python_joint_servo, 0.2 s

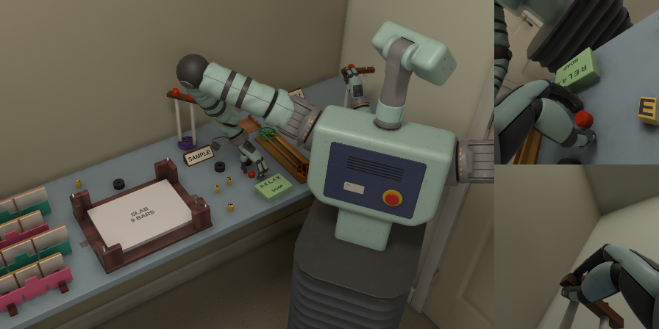R joints 59 -4 -59 56 -91 -58 155, 562 212 198, 82 57 0, 1 0 100, 5, tips 13 26 105, 13 50 106, 6 37 62. L joints 64 121 -119 128 152 -46 -117, 148 396 12, 0 -1 -100, 9 100 0, 38, tips 12 -14 104, 20 -64 105, 6 -65 105. Torso joints 252. Base. Camera -1104 -79 1221, 70 28 -66, 37 -93 0
right.servo_j([1.029, -0.077, -1.026, 0.984, -1.584, -1.014, 2.714])
right.gripper.move(0.005)
right.move_thumb(0.013, 0.026, 0.105)
right.move_index(0.013, 0.050, 0.106)
right.move_middle(0.006, 0.037, 0.062)
left.servo_j([1.125, 2.120, -2.073, 2.233, 2.647, -0.794, -2.034])
left.gripper.move(0.038)
left.move_thumb(0.012, -0.014, 0.104)
left.move_index(0.020, -0.064, 0.105)
left.move_middle(0.006, -0.065, 0.105)
torso.move(0.252)
base.move(0.000, 0.000, 0.000)

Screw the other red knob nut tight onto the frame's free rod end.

right.servo_j([1.030, -0.078, -1.026, 0.982, -1.584, -1.014, 2.715])
right.gripper.move(0.000)
right.move_thumb(0.014, 0.040, 0.101)
right.move_index(0.016, 0.033, 0.100)
right.move_middle(0.006, 0.037, 0.061)
left.servo_j([1.125, 2.119, -2.074, 2.232, 2.649, -0.795, -2.036])
left.move_thumb(0.013, -0.014, 0.104)
